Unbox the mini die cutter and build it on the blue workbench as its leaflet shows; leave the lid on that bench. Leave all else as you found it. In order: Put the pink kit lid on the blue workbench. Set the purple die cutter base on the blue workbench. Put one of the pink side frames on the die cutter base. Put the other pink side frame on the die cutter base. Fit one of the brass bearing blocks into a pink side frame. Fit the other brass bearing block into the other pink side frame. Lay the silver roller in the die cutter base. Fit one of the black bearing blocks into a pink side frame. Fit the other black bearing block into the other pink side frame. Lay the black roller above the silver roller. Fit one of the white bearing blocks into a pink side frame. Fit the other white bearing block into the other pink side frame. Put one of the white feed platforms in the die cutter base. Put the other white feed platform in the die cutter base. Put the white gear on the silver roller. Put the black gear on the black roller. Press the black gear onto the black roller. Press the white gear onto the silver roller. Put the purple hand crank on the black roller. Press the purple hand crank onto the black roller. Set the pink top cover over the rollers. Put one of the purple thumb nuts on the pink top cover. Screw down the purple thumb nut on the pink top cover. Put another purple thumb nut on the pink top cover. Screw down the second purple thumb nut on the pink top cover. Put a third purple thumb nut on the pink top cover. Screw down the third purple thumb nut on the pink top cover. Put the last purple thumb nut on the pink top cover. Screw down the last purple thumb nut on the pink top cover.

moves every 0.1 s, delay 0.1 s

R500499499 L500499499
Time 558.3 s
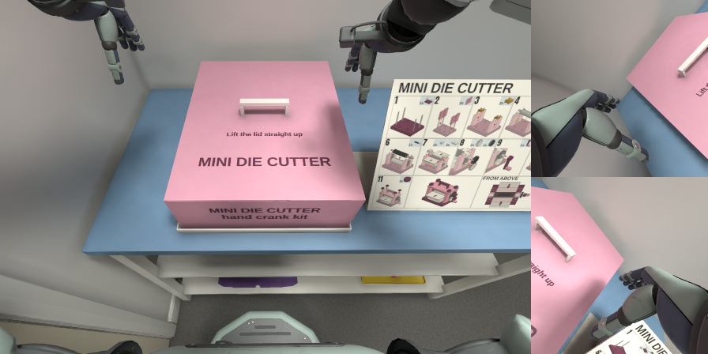C555 R547568352501600499500501600081t513490603i518589604m503590605r489590602e586515273 L448555347501600500501500400081t513510603i518411604m503411605r489410602e415515266 E500555

R500498499 L500498499
R500494499e499495501 L500494499e501495502
R500488499e500489501 L500488498e500488501
R500482498e500483502 L500483498e500483501
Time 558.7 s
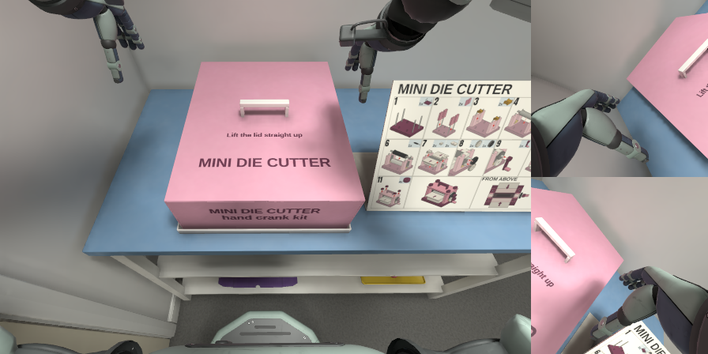C555 R547568352501600499500501600081t513490603i518589604m503590605r489590602e586515273 L448554347501600500501500400081t513510603i518411604m503411605r489410602e415515266 E500555

R501478498e499480501 L500478498e501480501
R501474499e498478500 L500474499e503478501
R500475499e498478501 L501474499e503478501
R500477499e498479501 L501476499e502478502
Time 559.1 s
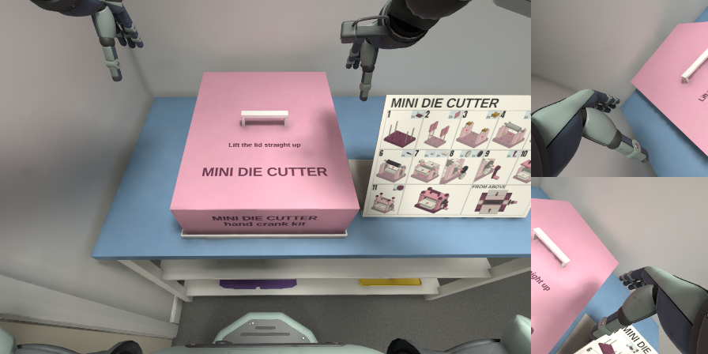C555 R547566352501600499500501600081t513490603i518589604m503590605r489590602e586514272 L448553347501600500501500400081t513510603i518411604m503411605r489410602e415514266 E500555

R500478499e499479501 L500478499e501479502
R500478499e499479501 L500479499e501479501
R500480498e500480502 L500480498e500480501
R500479498e500480502 L501479498e500480502
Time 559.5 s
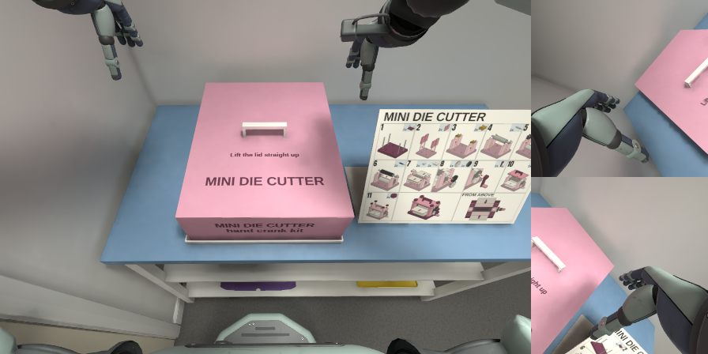C555 R547566352501600499500501600081t513490603i518589604m503590605r489590602e586514272 L448553347501600500501500400081t513510603i518411604m503411605r489410602e416514265 E500555

R500478498e500480502 L500478499e501479502
R501478499e499479501 L500478499e501479501
R501479499e499480501 L500478499e501479501
R500479499e499480502 L501479498e501480502
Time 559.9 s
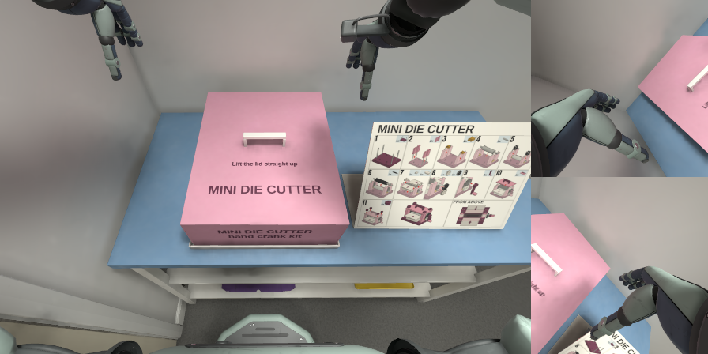C555 R547566352501600499500501600081t513490603i518589604m503590605r489590602e586514272 L448553347501600500501500400081t513510603i518411604m503411605r489410602e416514265 E500555

R500479499e499480502 L501479498e501480502
R500479499e499480501 L500479499e501480502
R500479498e499480501 L500479499e501480501
R500480498e500480502 L500480499e500480502
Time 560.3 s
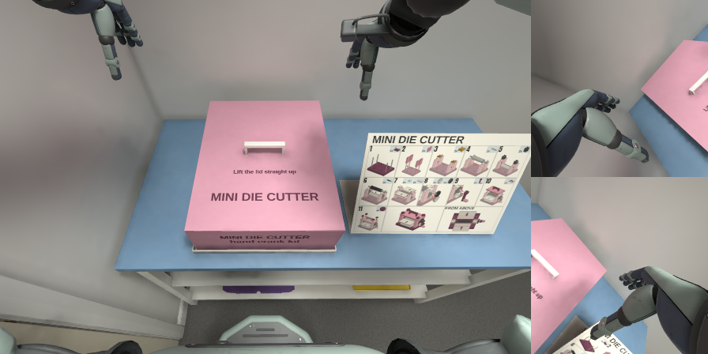C555 R547566352501600499500501600081t513490603i518589604m503590605r489590602e586514272 L448553347501600500501500400081t513510603i518411604m503411605r489410602e416514266 E500555

R500480498e500480502 L500480498e500479502
R500481499e500480502 L500481498e499480502
R500485499e501482503 L500485499e498482502
R501491499e501489503 L500490499e499488502
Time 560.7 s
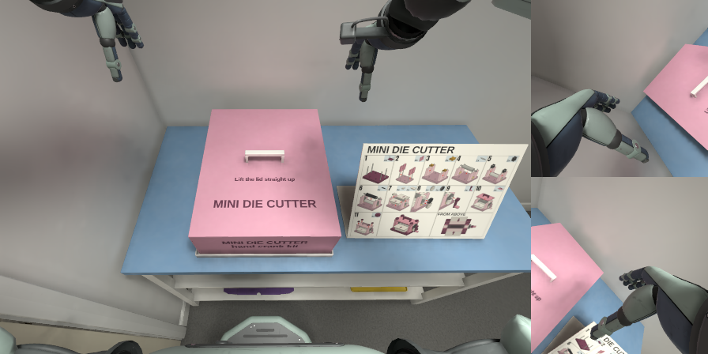C555 R547568352501600499500501600081t513490603i518589604m503590605r489590602e586515273 L448554347501600500501500400081t513510603i518411604m503411605r489410602e415515266 E500555

R501496499
hold
hold
hold
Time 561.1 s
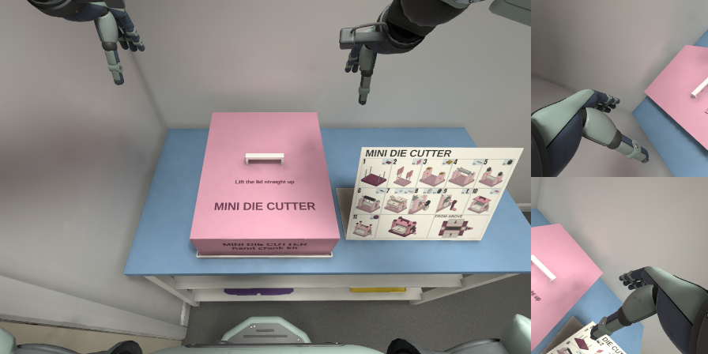C555 R547568352501600499500501600081t513490603i518589604m503590605r489590602e587515273 L448555347501600500501500400081t513510603i518411604m503411605r489410602e415515266 E500555

R500498498
B501496497
B502485490
B504471482
B505458474
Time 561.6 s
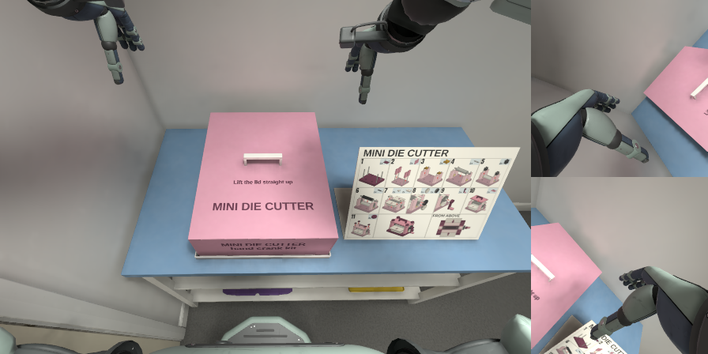C555 R548568352502600499500501600081t513490603i518589604m503590605r489590602e592515273 L449555347502600500501500400081t513510603i518411604m503411605r489410602e421515267 E500555

B506449467
B507445464
B507446465
B506451469
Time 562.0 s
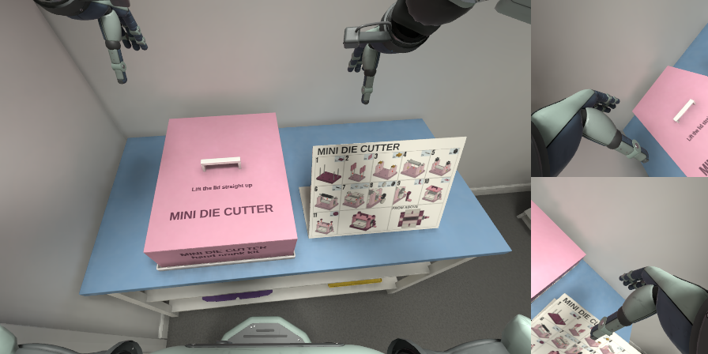C555 R547569352500600499500501600081t513490603i518589604m503590605r489590602e589515271 L449554347500600500501500400081t513510603i518411604m503411605r489410602e417515267 E500555

B504461475
B503473483
B502488492
hold
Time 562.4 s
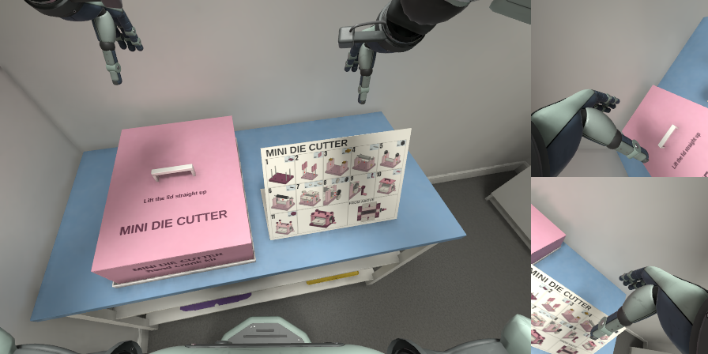C555 R546568352500600499500501600081t513490603i518589604m503590605r489590602e584515273 L447554347500600500501500400081t513510603i518411604m503411605r489410602e412515265 E500555

hold
hold
hold
hold
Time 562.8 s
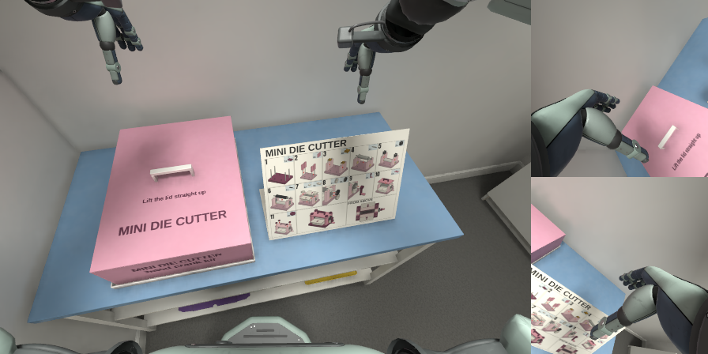C555 R547568352501600499500501600081t513490603i518589604m503590605r489590602e588515273 L448555347501600500501500400081t513510603i518411604m503411605r489410602e416515266 E500555

hold
hold
hold
hold
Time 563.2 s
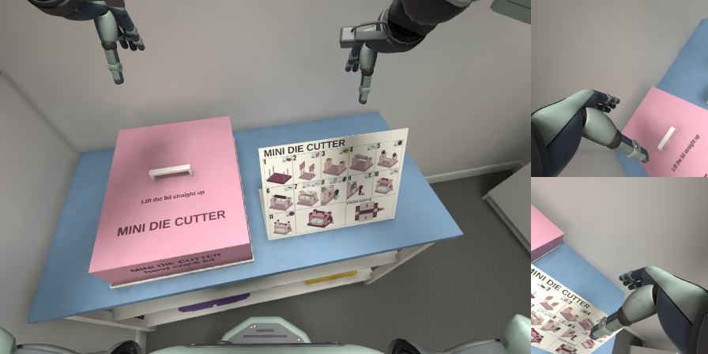C555 R547568352500600499500501600081t513490603i518589604m503590605r489590602e586515273 L448554347500600500501500400081t513510603i518411604m503411605r489410602e414515266 E500555

hold
Lr500504501
Li501500500m501500500r500524499
Li502500500r501551481
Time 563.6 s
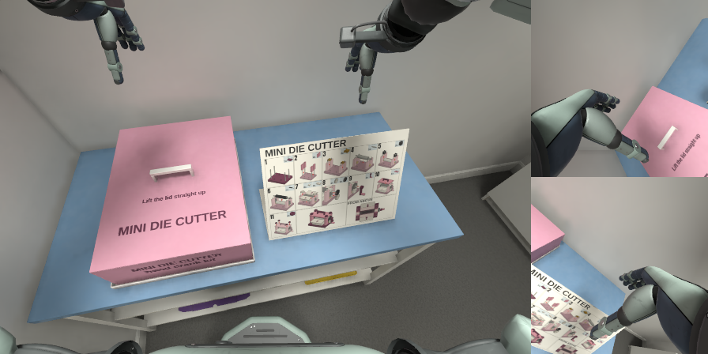C555 R547568352501600499500501600081t513490603i518589604m503590605r489590602e587515273 L448555347501600500501500400081t513510603i518411604m503411605r489412603e415515266 E500555

Lm502500500r502550460
Lr503530456
hold
hold
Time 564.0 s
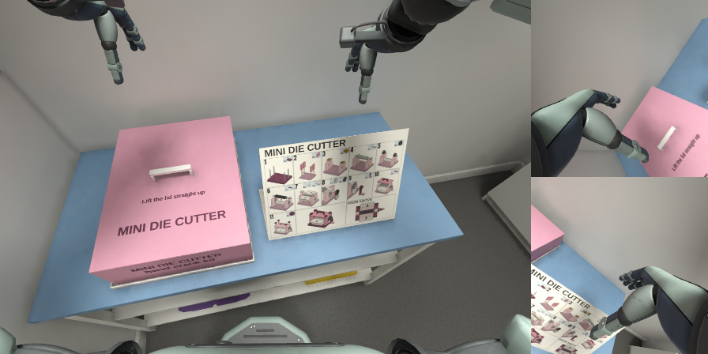C555 R547568352501600499500501600081t513490603i518589604m503590605r489590602e587515273 L448555347501600500501500400081t513510603i520411604m505411605r492466562e415515266 E500555

Lr500500496
R501502498500499500500 L498503498
R502508496500495499500 L491512497500499500500
R503516493501490499500 L482523496500498500500
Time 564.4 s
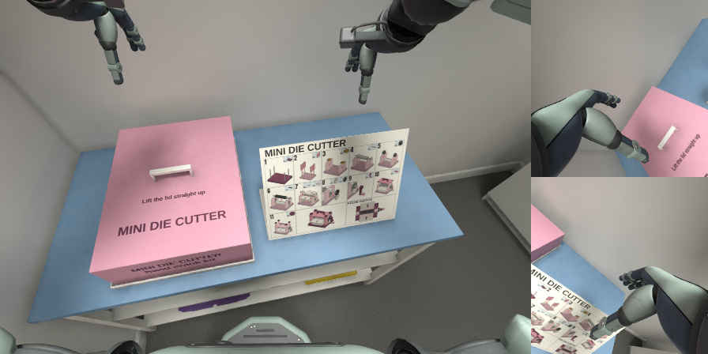C555 R547569352501600499498501600081t513490603i518589604m503590605r489590602e588515273 L447556347501600500501500400081t513511603i520411604m505411605r492466556e413516265 E500555

R504523491501485498500 L473534494500497500500
R504527490501482498500 L468540493500497500500
R504529490501482498500 L465543493500497500500
R505530490501482497500 L465544493500496500500
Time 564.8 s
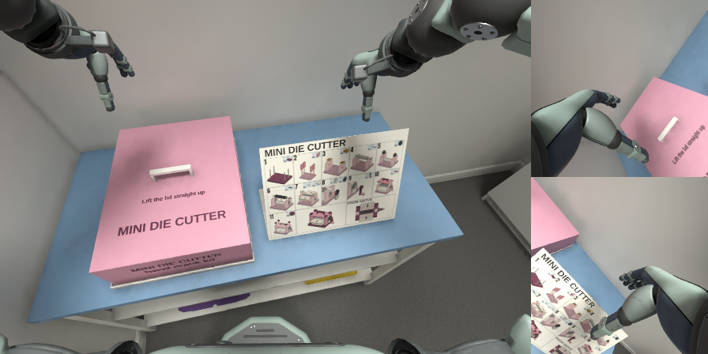C555 R549580349503600501476500597081t513490603i518589604m503590605r489590602e598521272 L435571345500600500505500400081t513511603i520411604m505411605r492466555e400525263 E500555

R506530490501481497500 L465544493500496500500
R506530489501481498500 L466543493500497500500
R506530489501481498500 L466543493500497501500e477532493
R505530489501481498500 L466544493500496501500e478534492
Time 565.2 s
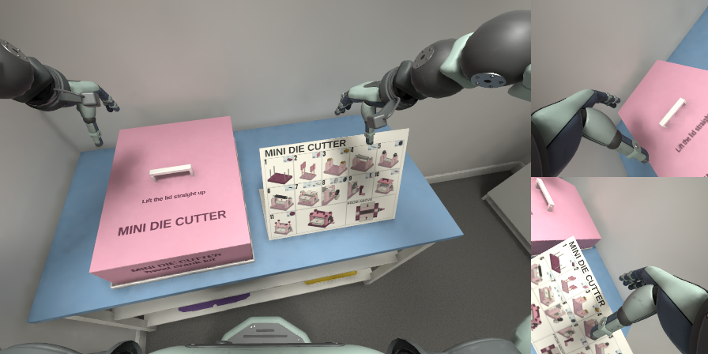C555 R551595344507600504446501584081t513490603i518589604m503590605r489590602e607529271 L418592342500600500512500401081t513511603i520411604m505411605r492466555e389538259 E500555

R505530490501482498500 L466544493500496500500
R505530490501482497500 L466543493500496500500
R506530490501481497500 L466543493500497500500
R506530489502481498500e511521502 L465543493500497500500
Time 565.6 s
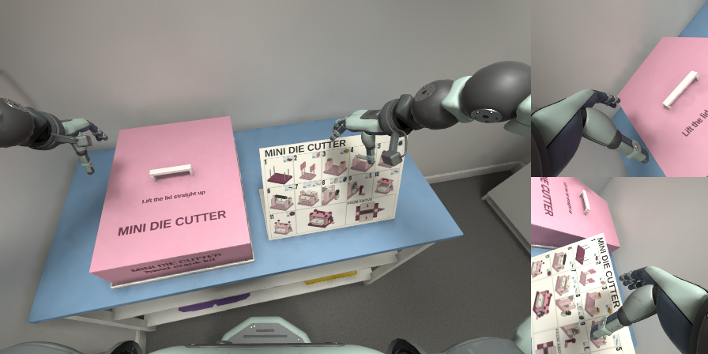C555 R553606341509599507428502569081t513490603i518589604m503590605r489590602e612537271 L405609340500600500517499401081t513511603i520411604m505411605r492466555e382552254 E500555

R506530489502481498500 L465543493501496501500
R506530489502481498500 L466542493501496501500
R506530490502481499500 L467541493500497500500
R506530490502482499500 L471537494500497500500
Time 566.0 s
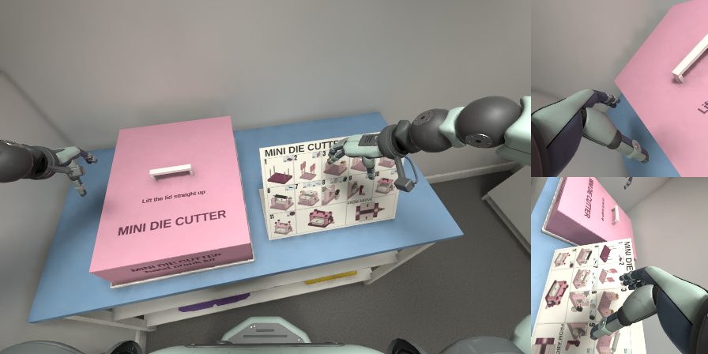C555 R555619337509599512411502546081t513490603i518589604m503590605r489590602e616544272 L390628338500600500522500402081t513511603i520411604m505411605r492466555e378564248 E500555

R506530490502482499500 L478529495
R507530489503481499500 L485518496501498501500
R507530489503481499500 L494507498
R506530489503481499500
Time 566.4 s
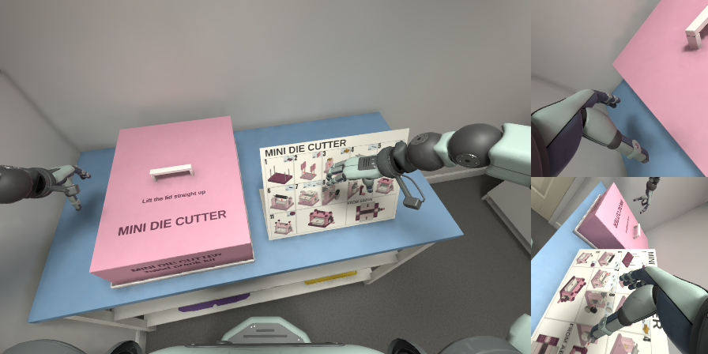C555 R558632332506598518402502519081t513490603i518589604m503590605r489590602e617550274 L381639336499600500525500403081t513511603i520411604m505411605r492466555e378568247 E500555

R506530490502481499500 L501499499500500500500
R506530490502482499500
R506530490503482499500e496513512
R506530489503481499500e495515513
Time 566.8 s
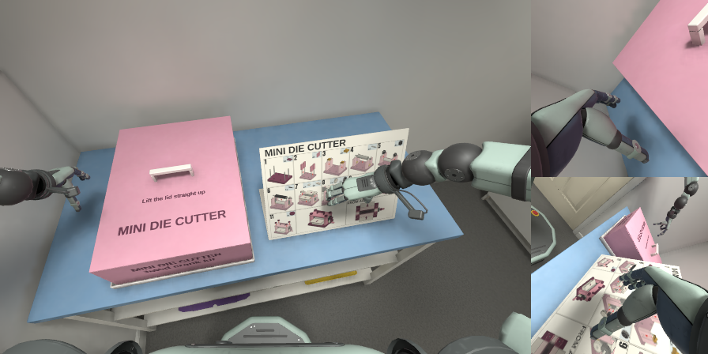C555 R560646328502598522400503492081t513490603i518589604m503590605r489590602e615554278 L381639336500600500525500403081t513511603i520411604m505411605r492466555e378568247 E500555

R505529489502482499500e492513515
R505526490502484499500e490509515
R504520493502487500500
R503513495501492500500
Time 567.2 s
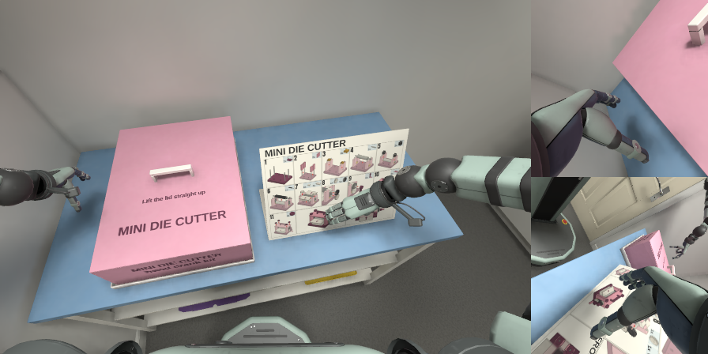C555 R562658324496597525406505467081t513490603i518589604m503590605r489590602e612559284 L381640336499600500525500403081t513511603i520411604m505411605r492466555e378568247 E500555

R502506497501496500500
hold
hold
hold
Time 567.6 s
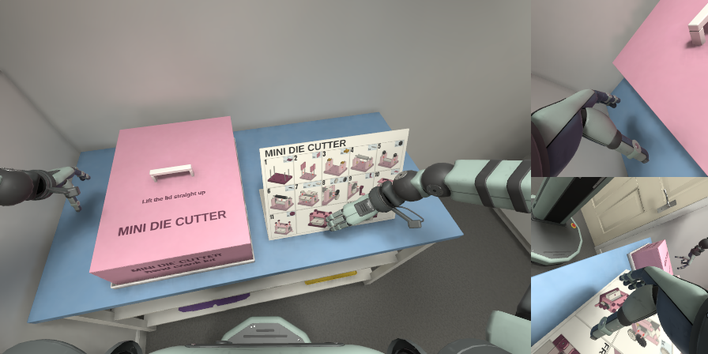C555 R562660324495597525408505461081t513490603i518589604m503590605r489590602e612559285 L381639336500600500525500403081t513511603i520411604m505411605r492466555e378568247 E500555

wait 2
R501499499 L501498498
L502498498
R501499498
hold
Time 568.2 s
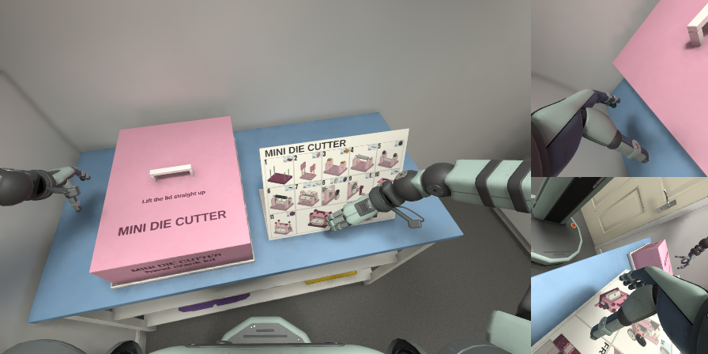C555 R562660324495597525408505461081t513490603i518589604m503590605r489590602e612559284 L381639336500600500525500403081t513511603i520411604m505411605r492466555e378568247 E500555

hold
R498510500
R495521500
R493527500500500499500
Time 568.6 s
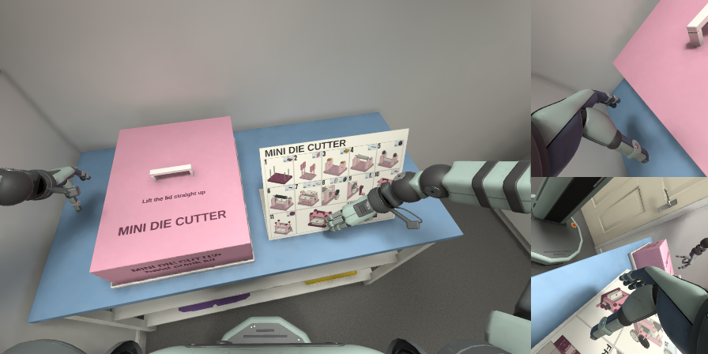C555 R561665324495597525408505461081t513490603i518589604m503590605r489590602e610562287 L381639336500600500525500403081t513511603i520411604m505411605r492466555e378568247 E500555

R493529501500501499500
R493528502
R494524503500500500500
R495515507
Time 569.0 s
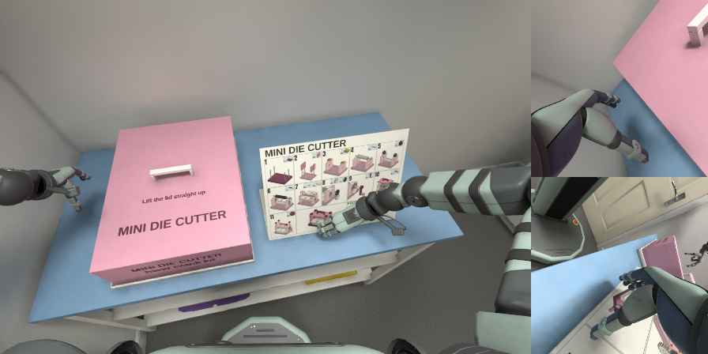C555 R558676325496597525408506462081t513490603i518589604m503590605r489590602e606570292 L381639336500600500525500403081t513511603i520411604m505411605r492466555e378568247 E500555

R496507512
R497502515
R498500516
R498499516
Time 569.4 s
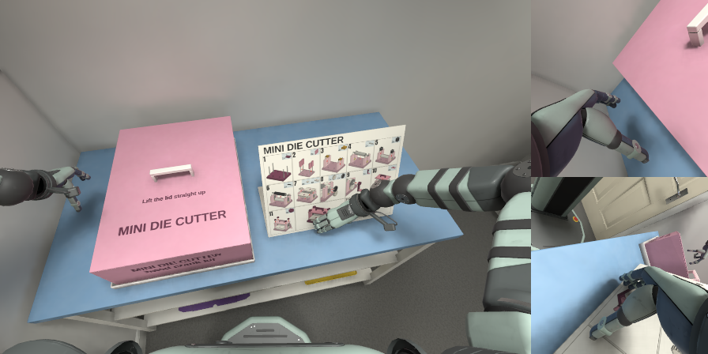C555 R557678331496597525408506462081t513489603i518589604m503590605r490590602e602572296 L381639336500600500525500403081t513511603i520411604m505411605r492466555e378568247 E500555

R498499516
R497500516500499500500
R498500516
R498499516t499501500
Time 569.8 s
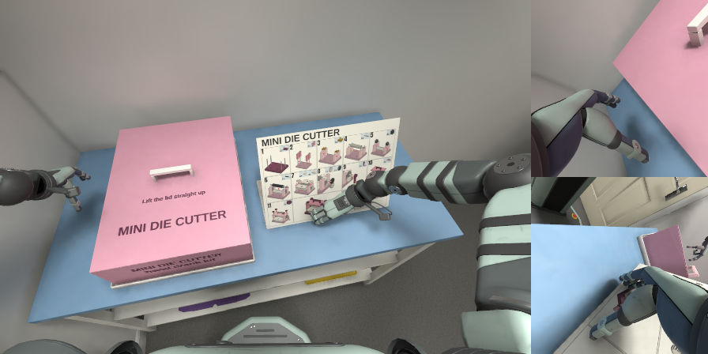C555 R555678339496597525408506461081t513489603i518589604m503590605r490590602e597574299 L381639336500600500525500403081t513511603i520411604m505411605r492466555e378568247 E500555

R498499515
R497500516
R497500516
R498500515
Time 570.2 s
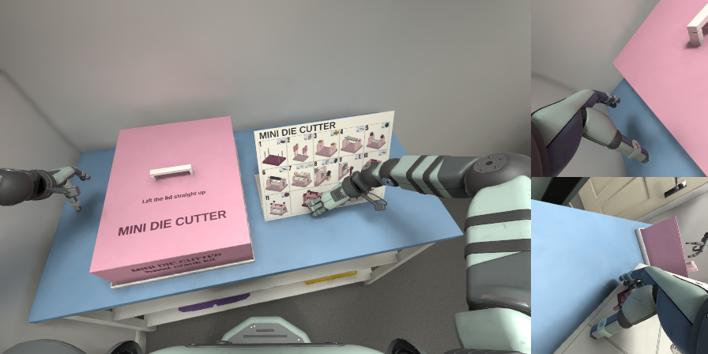C555 R554678346496597525408506461081t513490603i518589604m503590605r490591602e593577301 L381639336500600500525500403081t513511603i520411604m505411605r492466555e378568247 E500555

R498500514500499500500t499500500
R499500508
hold
R501499499
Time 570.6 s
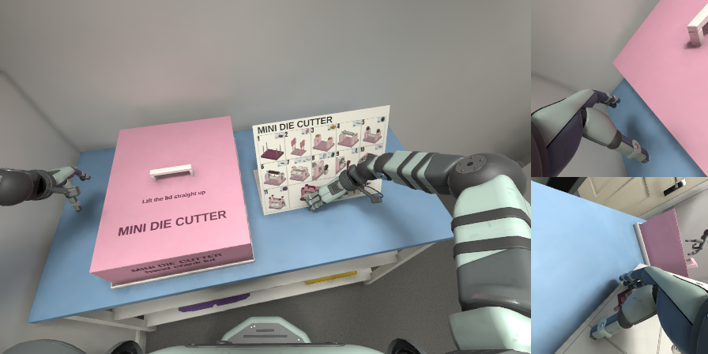C555 R553679350496597525409506460081t513489603i518589604m503590605r490590602e590579302 L381639336500600500525500403081t513511603i520411604m505411605r492466555e378568247 E500555

Rt499500500
hold
hold
Rt501500500
R502500498
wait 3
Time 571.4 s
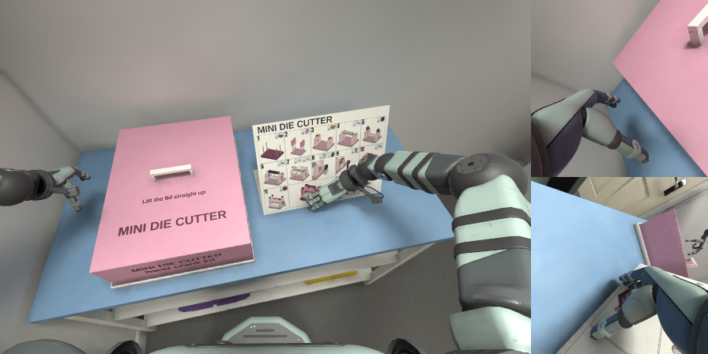C555 R554679349496597525409506460081t513489603i518589604m503590605r490590602e590578302 L381639336500600500525500403081t513511603i520411604m505411605r492466555e378568246 E500555

R502493490e509496497 L502509498
R505487480 L503521498
R508482475500502500500 L504528498
R510480475499506500500 L504529498
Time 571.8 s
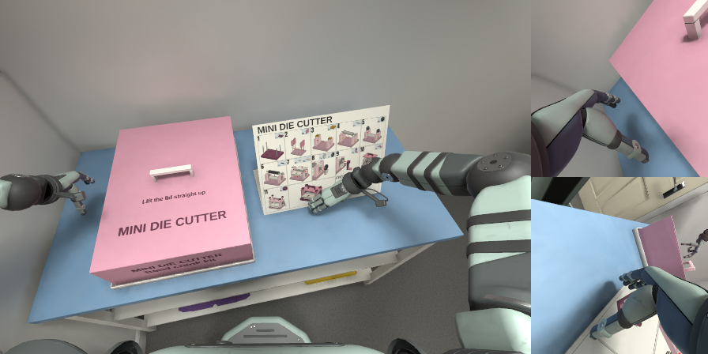C555 R556673342497597525408507462081t513489603i518589604m503590605r490590602e597573299 L382649336500600500525500403081t513511603i520411604m505411605r492466555e378567249 E500555

R514480480498511501500 L507527498
R518481486498515501500 L510523499
R519481490497518501500 L514513500
R519481490497518501500 L518504500
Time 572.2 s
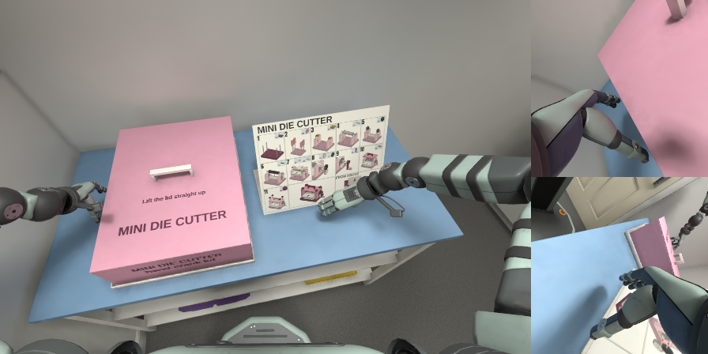C555 R562666336501598522402505481081t513489603i518589604m503590605r490590602e608566290 L386657336500600500525500403081t513511603i520411604m505411605r492466555e380566256 E500555

R520481489497518501500 L520499501
R520481489497519501500 L520498501
R520481490497519501500 L524498501i502500500
R521481490497518501500 L529499502t505501500
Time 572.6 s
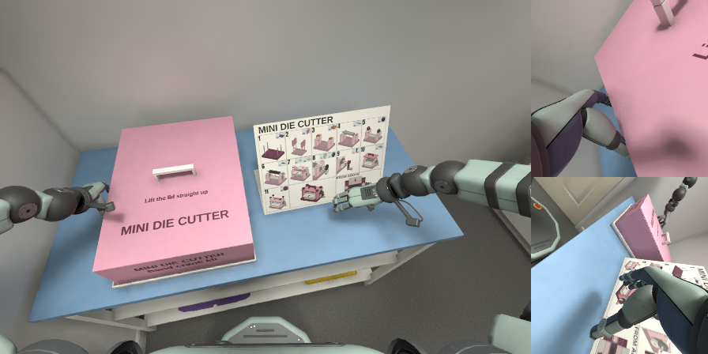C555 R571657332505598517401504509081t513489603i518589604m503590605r490590602e619562278 L394658337501600500526500404081t509510603i517410604m505411605r492466555e382565260 E500555

R523482490497518502500 L530499502
R522482490497518502500 L529498502t506501500
R521482490497519501500 L527498501i504501500e506499514
R521481490498519501500 L525499501t506501500
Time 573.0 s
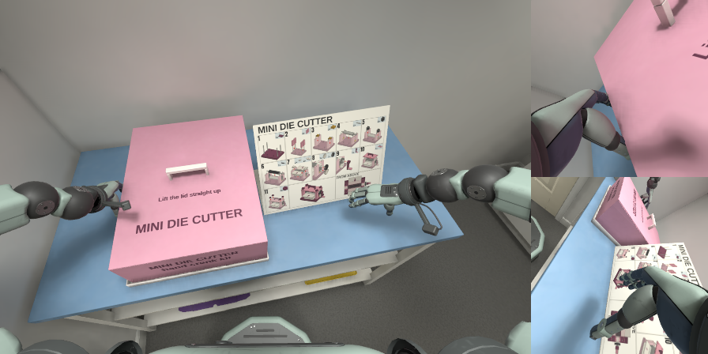C555 R579649328507599511407503536081t513489603i518589604m503590605r490590602e625561264 L402657338500600501526500404081t511510603i517411604m505411605r492466555e383563264 E500555

R521480490498518502500 L525499501t506501500i505500500
R521481490498518503500 L527498502t507501500i505500500
R522483489498518503500 L528499502i505500500
R522483489498519502500 L528499502i506501500
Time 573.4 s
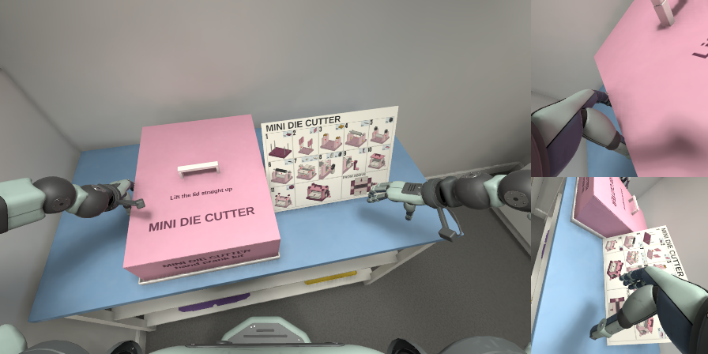C555 R587641324506600507420501560081t513489603i518589604m503590605r490590602e631568249 L411657339501600500526500403081t512510603i519412604m505411605r492466555e387562270 E500555

R522482490498519502500 L528498502t506502500
R522481490498518503500 L527498502i505502501
R522481489498518503500 L527499502i504503501
R521482489498519502500e498518485 L527499502t504501500i503505502
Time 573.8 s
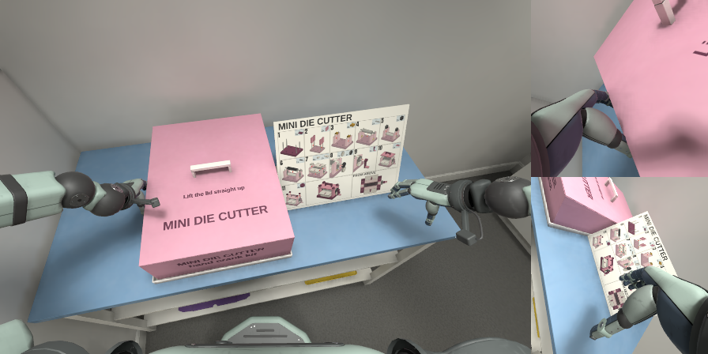C555 R595633320504600503440500580081t513489603i518589604m503590605r490590602e631582238 L419657340501600500526500403081t514511603i521412604m505411605r492466555e391561277 E500555

R521483489498518502500e498512489 L527499502i503506502
R520484490498517502500e499506490 L527499502i502506501
R517487492499514502500e500501492 L528498502i502506501
R513491494499509502500e500499495 L528498501i502505501
